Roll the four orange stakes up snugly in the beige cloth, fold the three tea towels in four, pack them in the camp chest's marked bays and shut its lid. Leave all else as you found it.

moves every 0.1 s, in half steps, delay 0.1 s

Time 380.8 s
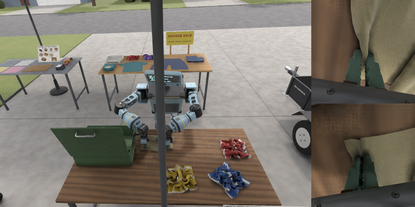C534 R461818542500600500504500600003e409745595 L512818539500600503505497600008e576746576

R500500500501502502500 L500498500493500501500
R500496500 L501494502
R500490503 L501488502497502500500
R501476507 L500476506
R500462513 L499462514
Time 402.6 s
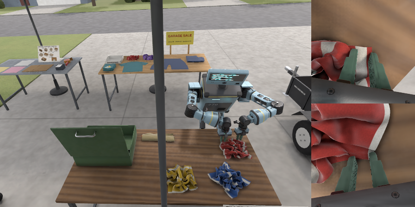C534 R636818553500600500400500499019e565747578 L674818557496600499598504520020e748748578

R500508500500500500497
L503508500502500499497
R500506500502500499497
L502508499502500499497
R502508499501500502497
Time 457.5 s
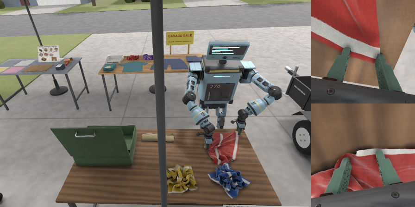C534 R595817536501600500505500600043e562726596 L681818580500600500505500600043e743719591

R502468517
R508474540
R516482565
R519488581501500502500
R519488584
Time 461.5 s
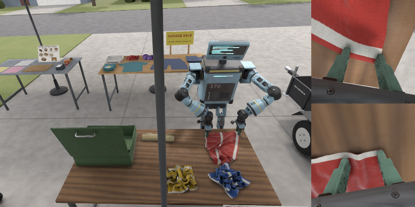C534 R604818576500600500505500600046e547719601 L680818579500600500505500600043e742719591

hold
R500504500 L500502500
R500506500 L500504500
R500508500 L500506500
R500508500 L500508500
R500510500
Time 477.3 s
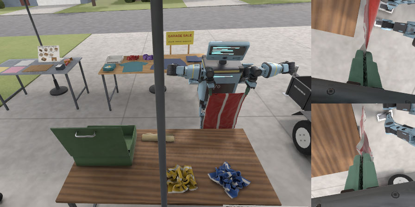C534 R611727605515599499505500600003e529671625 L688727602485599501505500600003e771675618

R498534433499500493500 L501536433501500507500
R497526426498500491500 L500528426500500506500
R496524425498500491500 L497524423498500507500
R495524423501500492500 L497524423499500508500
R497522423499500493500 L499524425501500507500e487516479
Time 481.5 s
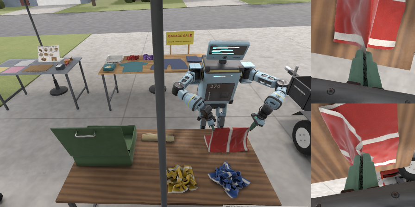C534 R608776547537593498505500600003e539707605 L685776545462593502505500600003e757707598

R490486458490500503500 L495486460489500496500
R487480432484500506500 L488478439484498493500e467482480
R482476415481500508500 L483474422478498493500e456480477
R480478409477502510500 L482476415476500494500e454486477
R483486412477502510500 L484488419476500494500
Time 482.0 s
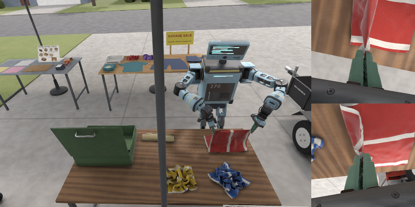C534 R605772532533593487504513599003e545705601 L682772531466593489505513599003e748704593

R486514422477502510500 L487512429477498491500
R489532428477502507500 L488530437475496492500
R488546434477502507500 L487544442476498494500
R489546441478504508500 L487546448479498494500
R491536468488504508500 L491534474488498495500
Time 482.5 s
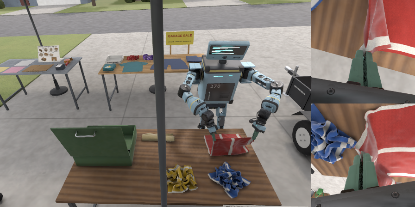C534 R601779513526591467504533594003e554712597 L678779514472591470505533594002e738709589

R494520502500502506500 L494518505498498494500
R495500541511502504500 L497502542512498495500
R498492568521502503500 L500492571522498495500
R500492579527500503500e477472510 L501492581526498493500
R500500579528500505500e479476510 L501500581526498493500
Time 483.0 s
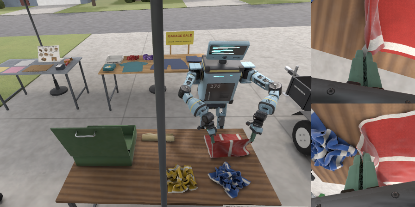C534 R600782521521594473505526596003e551709599 L677782523477594476505526596002e740706589

R501516575524500506500e482488507 L501516575522498495500
R500534571518502506500 L500534571518500493500
R499542567516502507500 L500542568515500490500
R499544567515500508500 L499544567515500490500e497502500
R499546567515500508500 L501544565513500491500
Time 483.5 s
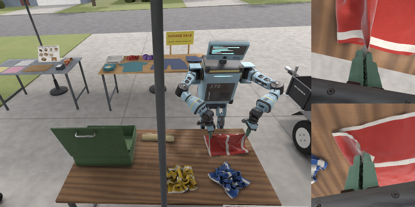C534 R601789540515598491505508600003e547708600 L677789542485599493505508600003e742707590

R498546562515500508500 L501544562513500491500
R499546551511500509500 L500546552509498489500
R501546541503500510500 L498548541504500489500
R500548534502500511500 L500548534501500489500
R499546530502500511500 L499546530499500490500
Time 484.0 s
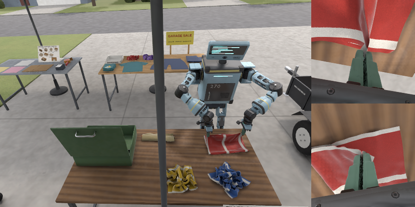C534 R601802554507600500505500600003e547712600 L677801557494600500505500600003e739711589

R498538523501500510500 L500538521501500492500
R500526516500500506500 L500526516500500494500
R499512508500500503500 L499512508
R500504503
hold
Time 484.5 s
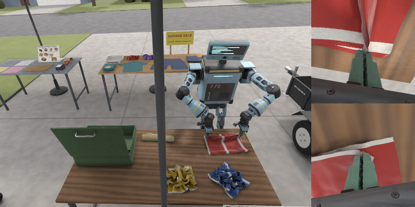C534 R600809559500600500505500600003e549715599 L677809561500600500505500600003e737713588

hold
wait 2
R500502500 L500502500
R503510503 L502510506
R502518506 L502518511
R504522507e509506498 L505522515499500498500
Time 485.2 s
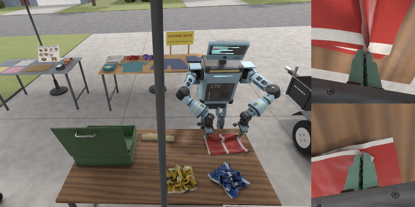C534 R601811559500600500505500600003e550716599 L678811563499600500504500600003e737714588

R504522507 L505522515
R504520507 L505522515
R502522506 L503522513
R501512502 L501512507
hold
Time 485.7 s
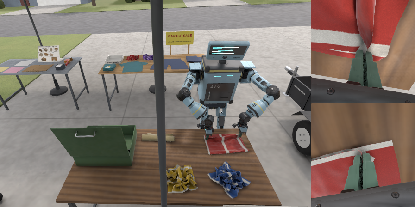C534 R602816561500600500505500600003e551718599 L678816566500600500504500600003e737717589

L501504502
hold
hold
hold
R500504500 L499504498
R500508500 L499508498
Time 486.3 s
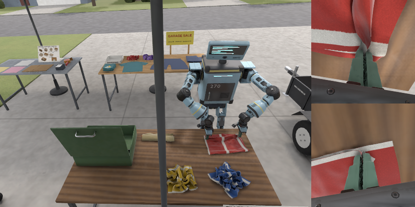C534 R602817561500600500505500600003e551718599 L678816566500600500504500600003e737717589

R500508500 L502510499
R502508499 L502510499
R500500500 L500500500
hold
hold
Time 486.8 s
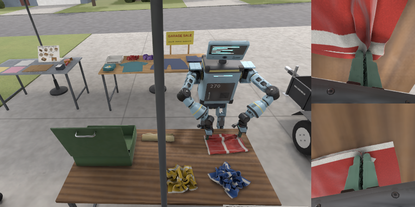C534 R602818561500600500505500600003e552719599 L678817566500600500504500600003e737718589

L502500499
hold
hold
hold
R500502500
R500504500 L502502499
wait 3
R500504506501500502540 L501502504502500499540
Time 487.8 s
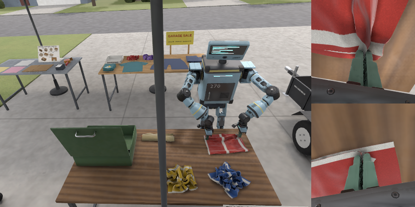C534 R602818561500600500505500600003e552719599 L678817566500600500504500600003e737718589

R500504516501500502540 L500502516502500499540
R501502523500500500537 L501502523500500500539
R500500524 L501500526
R501500520 L500500518
L499500508
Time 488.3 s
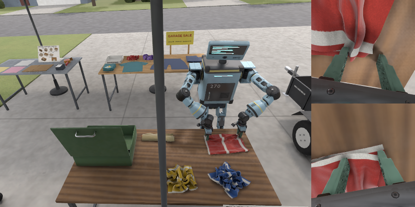C534 R602818566500600500505500600048e550718600 L679817571500600500504500600048e738717589

hold
hold
hold
R500494500 L500494500
R500486500 L500486500
R499476498 L500476497
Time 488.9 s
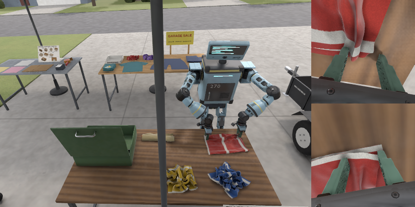C534 R602817566500600500505500600048e550718600 L679816571500600500505500600048e738717589

R499466496500500497500 L500466494500500503500
R503450485499500490500 L497450481501500510500
R506436476500500482500 L495436467502500517500
R505428472500500479500 L497430460503500521500
R504428470499500477500 L498430457501500523500
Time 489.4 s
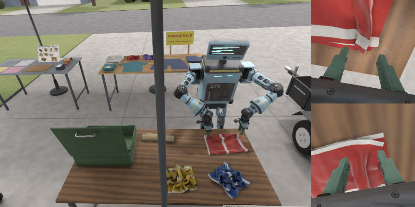C534 R603804563509600500505500600048e545713602 L678803566491600501505500600048e744711591

R505426469499500477500 L498428457501500523500
R505426469499498477500 L496428459501502523500
R505426469499500477500e480480514 L496426459501500523500e525482513
R504428470500500479500 L496430459501500523500e519484510
R506440476500500482500 L497442466502500517500
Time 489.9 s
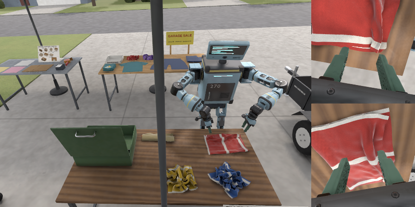C534 R604784554530595498505500600048e537708607 L677783555470595501505500600048e753706595

R503462485500500487500 L499462477502500511500
R502478490 L498478489501500507500
L499494496500500503500
R500500500
L500500500
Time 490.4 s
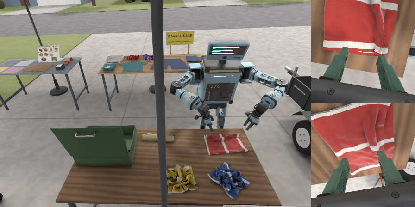C534 R604776551537593498504500600048e535706608 L677776550463593502505500600048e755705596

R501502502500500500518 L498502501500500500496
R510516502 L491516505499500498500
R521532506501500502500 L482532513
R532552510 L470550520500500497500
R539564512500500503500 L461562525500500494500
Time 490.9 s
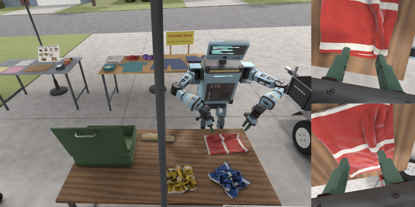C534 R608783552537593499504500600048e538709606 L673782553464593502505500600044e752707595

R543570513500500506500 L457570529500500494500
R546570513500502506500 L455570528499500496500
R546570513500502506500e544526478 L458570528499500496500e456526482
R543568513e546526479 L460570527499500496500e454526484
R533562508500500503500 L467562520
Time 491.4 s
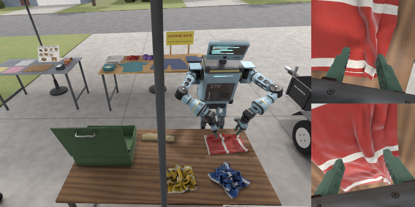C534 R621802556532595498505500600066e549717600 L662801560468595502505500600044e740715590

R521556506 L480556514499500498500
R511550504 L491550508
R504544502 L497544503
R500534500 L500534500
R500524500 L502524499
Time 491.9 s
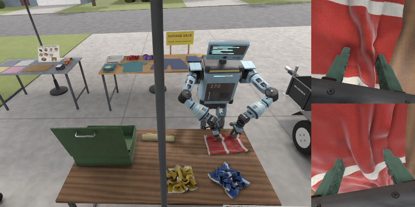C534 R623814557531595499505500600066e554724599 L659814562469595501505500600044e736723589

R500512500 L500512500
L500504500
hold
hold
L500488497
L500478494
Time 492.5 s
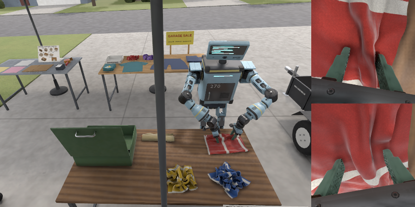C534 R623816557531595499505500600066e555725599 L659816563469595501505500600044e736723590

L500480487
L498492483
L498508483
L499518490
L499514496
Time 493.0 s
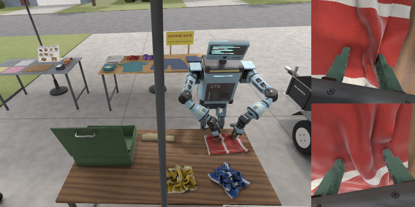C534 R623816557531595499505500600066e555725599 L659814559469595501505500600044e734724589

R500500500
hold
hold
R500502500
R500506500
R500508500
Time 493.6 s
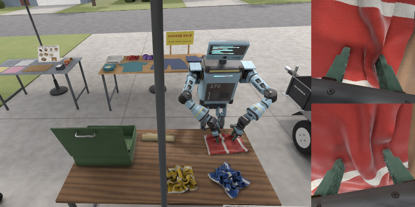C534 R623816557531595499505500600066e555725599 L658815558469595501505500600044e734724589

R500508500
R500508500
R500508500
R500500500
hold
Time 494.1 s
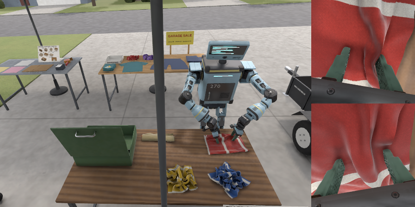C534 R623818557531595498505500600066e555726599 L659815559469595501505500600044e734724589

hold
hold
hold
hold
R500502500500500500530
R500502506
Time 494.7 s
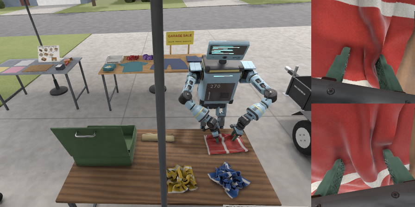C534 R623818557531595499505500600067e555726599 L659815559469595501505500600044e734724589

R501504510
R500504513
R500504513
R500504513
R499504511
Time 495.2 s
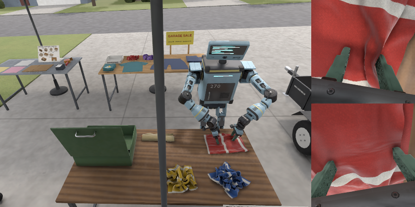C534 R624818559531595499505500600096e554726599 L659815559469595501505500600044e734724589

R499504508
hold
hold
hold
L500502500
L500506500
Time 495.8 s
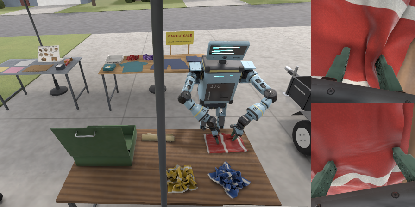C534 R624818560531595499505500600096e553726599 L659815559469595501505500600044e734724589

L500508500
L500510500
L500510500
L500510500
R500500500 L500500500
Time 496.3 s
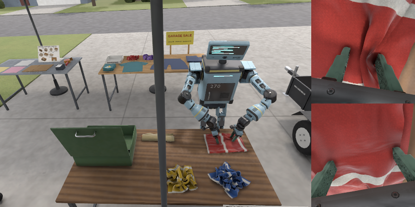C534 R624818560531595499505500600096e553726599 L659817559469595501505500600044e734726589

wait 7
L500500500
hold
hold
hold
L499502498
L499504498
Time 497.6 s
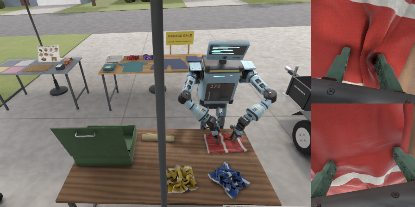C534 R624817560531595499505500600096e553726599 L659817558469595501505500600044e734726589

L500506500
hold
L500506500
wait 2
L501506504500500500540
L501506510
L500506516
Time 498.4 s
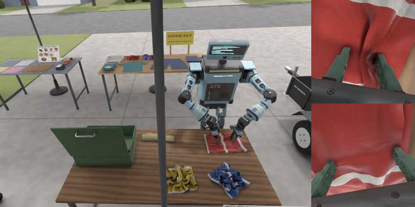C534 R624818560531595499505500600096e553726599 L659817559469595501505500600053e734726590

L502506517
L502506517
L503506519
L502506514
L502506509
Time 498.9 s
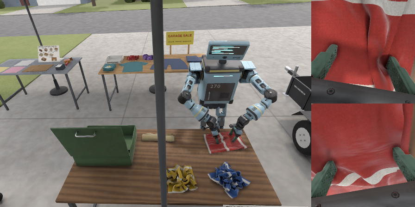C534 R624818560531595499505500600096e553726599 L659817563469595502505500600084e735725590

hold
hold
L501506502
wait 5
L501508502
hold
hold
L501506502
hold
hold
hold
L501508502502502499500
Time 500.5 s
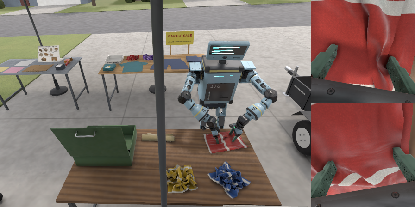C534 R624818560531595499505500600096e553726599 L659817563469595502505500600084e735725590

hold
hold
L503506503
hold
hold
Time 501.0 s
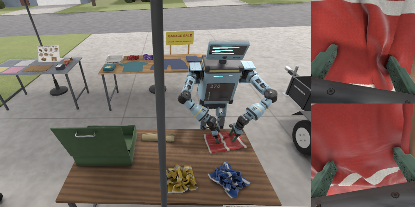C534 R624818560531595499505500600096e553726599 L659817563469595503506499600084e735725590

hold
hold
L500508503502500499500
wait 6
L501506504501500502526
L502506509
L500506513
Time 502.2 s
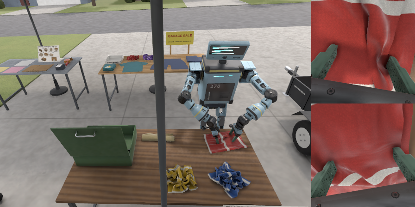C534 R624818560531595499505500600096e553726599 L659817564469595503505499600090e735725590

L502506511
L501506510
L500506513
L502508511
hold
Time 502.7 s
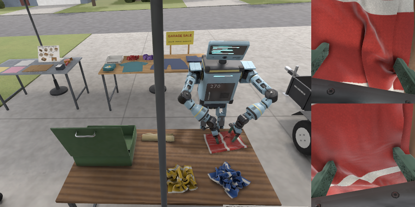C534 R624817560531595499505500600096e553726599 L659817566468595503505499600110e736725590

hold
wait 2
R500484500 L501490504
R499464498 L503470503
R493442492 L505444490500500497500
R487436490501500502500 L510436484
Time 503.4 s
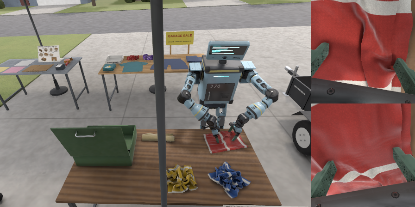C534 R623812560531595498505500600096e551722600 L659812567469595503505499600110e738721590

R489456493 L507456489
hold
L500500500
hold
hold
